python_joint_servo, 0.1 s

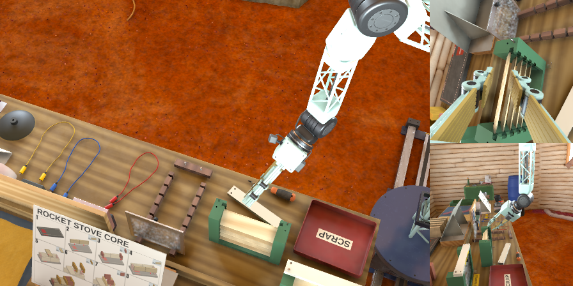R joints -27 55 122 -32 -48 66, 724 505 248, 40 65 -64, 7 -72 -69, 34. Torso joints 334. Base. Camera 539 1312 1822, 20 -51 -84, -93 -36 0
arm.servo_j([-0.471, 0.967, 2.131, -0.567, -0.836, 1.149])
arm.gripper.move(0.034)
torso.move(0.334)
base.move(0.000, 0.000, 0.000)

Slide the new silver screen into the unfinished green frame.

arm.servo_j([-0.417, 0.949, 2.050, -0.763, -0.760, 1.143])
